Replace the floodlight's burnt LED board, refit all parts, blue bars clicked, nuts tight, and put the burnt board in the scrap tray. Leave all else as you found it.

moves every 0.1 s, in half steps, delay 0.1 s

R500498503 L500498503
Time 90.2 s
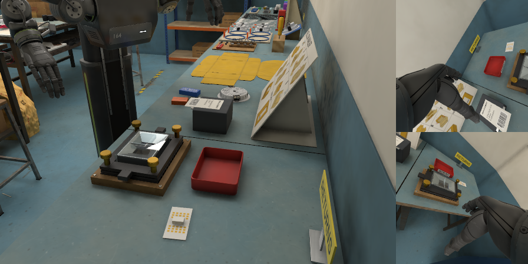C528 R402573446500600500568500427081t513490603i518589604m503590605r489590602l476588586e357473503 L500535475500600500432500573081t513510603i518411604m503410605r489410602l476412586e505486566

B500498501
B502492503
B504484507
L497500500 B506475510
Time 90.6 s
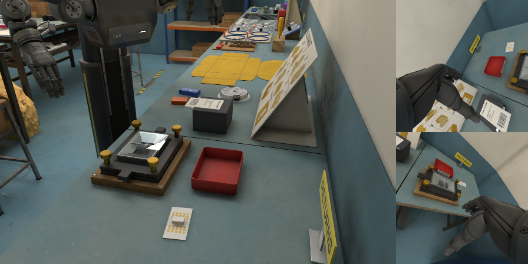C528 R402572445500600500568500427081t513490603i518589604m503590605r489590602l476588586e357473502 L500535474500600500431500573081t513510603i518411604m503410605r489410602l476412586e504486565

B508467514
B510460517
B511454519
B512448521
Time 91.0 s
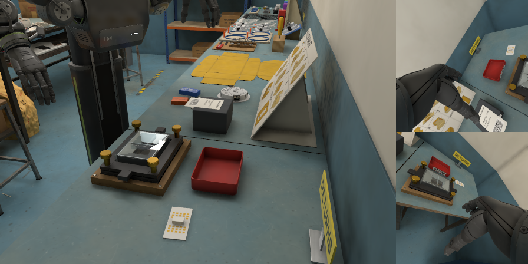C528 R399573432500600500571500430081t513490603i518589604m503590605r489590602l476588586e353473489 L497535465500600500428500570081t513510603i518411604m503410605r489410602l476412586e498486557

B514444523
B515440525
B516438526
B516436527
